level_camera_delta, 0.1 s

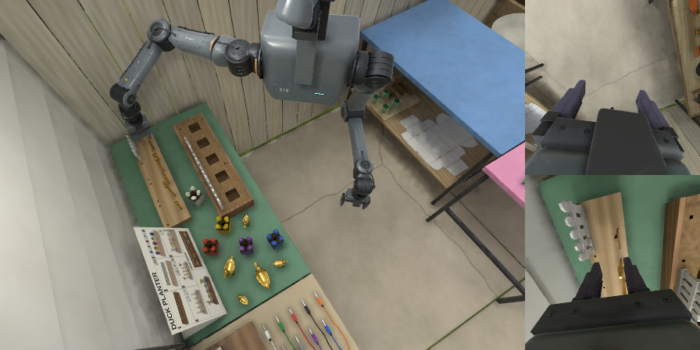R -646 1149 825, -13 99 -2, 86 12 49, 40. L 357 1354 533, 0 100 0, -98 0 19, 94. Base. Camera 2117, -5 89 46, 100 6 0

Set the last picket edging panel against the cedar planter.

R453505508502500493500 L500500500 B500500500
